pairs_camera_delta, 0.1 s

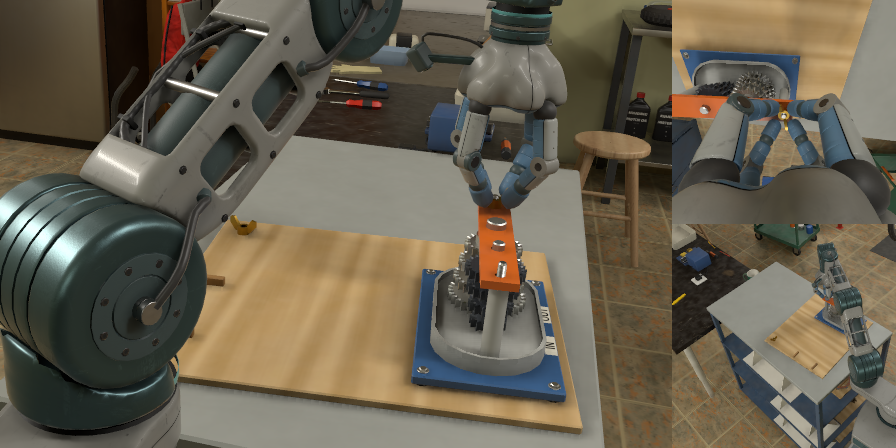R 174 -39 877, -6 92 39, 77 -21 60, 21, tips 0 -20 157, 19 0 157, 0 20 158, -19 0 157. Base. Camera 436, 5 -92 -39

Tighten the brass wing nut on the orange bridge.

position x=+0 y=+0 z=+0 rotation rx=-0.5 ry=+8.7 rz=+3.7 grip=-2 thumb thumb_x=+0 thumb_y=+1 thumb_z=+0 index index_x=+0 index_y=+0 index_z=+0 middle middle_x=+0 middle_y=-2 middle_z=-1 ring ring_x=+0 ring_y=+0 ring_z=+0 | base forward=+0 left=+0 turn_left=+0.0
